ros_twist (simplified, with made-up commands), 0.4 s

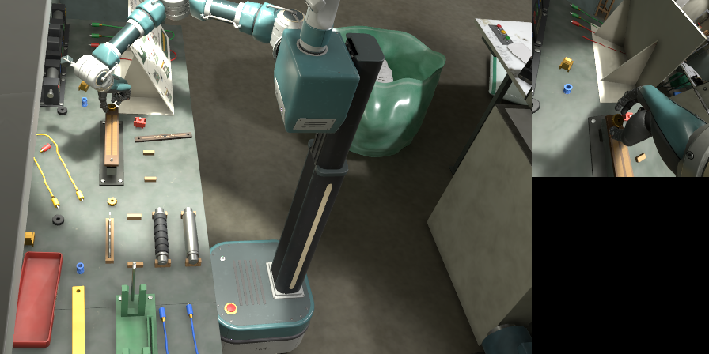R 544 -220 97, 0 0 -100, -61 -80 0, 33, tips 15 23 124, 24 71 125, 6 71 125, -10 41 65, -22 39 59. Base. Camera 574 1259 1389, -25 -65 -72, -97 18 18

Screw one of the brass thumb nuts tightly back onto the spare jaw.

twist: {linear: {x: -0.001, y: 0.001, z: -0.002}, angular: {x: -0.01, y: -0.02, z: 1.97}}
gripper: {position: 0.033}
thumb: {thumb_x: 0.000, thumb_y: 0.000, thumb_z: 0.000}
index: {index_x: 0.000, index_y: 0.000, index_z: 0.000}
middle: {middle_x: 0.000, middle_y: 0.000, middle_z: 0.000}
ring: {ring_x: 0.000, ring_y: -0.001, ring_z: -0.003}
little: {little_x: 0.000, little_y: 0.000, little_z: 0.000}
cmd_vel: {linear: {x: 0.000, y: 0.000}, angular: {z: 0.000}}
